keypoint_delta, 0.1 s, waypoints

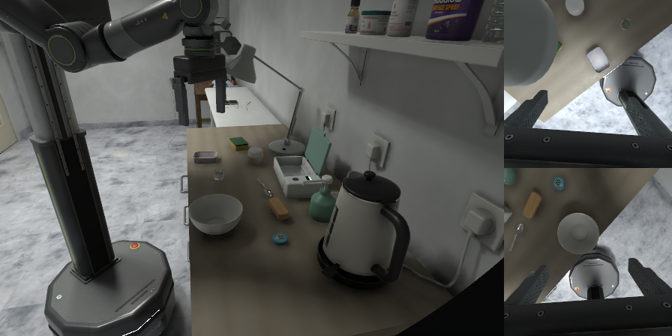R -104 183 629, 0 100 0, -55 0 -84, 110. L -165 154 1149, 0 100 0, -55 0 -84, 110. Camera 528, 1 45 89, 100 -2 0

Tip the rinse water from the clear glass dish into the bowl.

L500500500522500533478500467
